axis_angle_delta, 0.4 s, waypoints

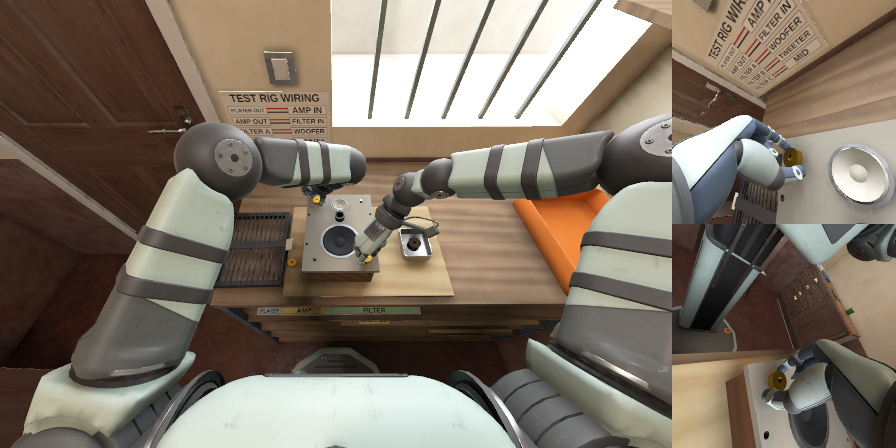R 380 -81 125, 1 1 -100, -59 80 0, 16, tips 13 19 105, 13 59 106, 6 37 59, -8 34 53. L 575 58 125, -1 1 -100, -77 -64 0, 15, tips 12 -19 104, 12 -59 105, 6 -36 62, -8 -34 56. Base. Head 0 55. Camera 127 -2 637, 57 0 -82, 0 -100 0

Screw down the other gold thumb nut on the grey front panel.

right position: 0.0 0.1 0.0; rotation: 0.02 0.03 1.00 11.2; gripper: 1.6; thumb: 0.0 0.0 0.0; index: -0.1 -0.1 0.0; middle: 0.0 0.0 0.0; ring: 0.0 0.0 0.0
left position: -0.1 -0.1 -0.1; rotation: 0.00 0.02 1.00 11.3; gripper: 1.5; thumb: 0.0 -0.1 0.0; index: 0.0 0.0 0.0; middle: 0.0 0.0 0.0; ring: 0.0 0.0 0.0
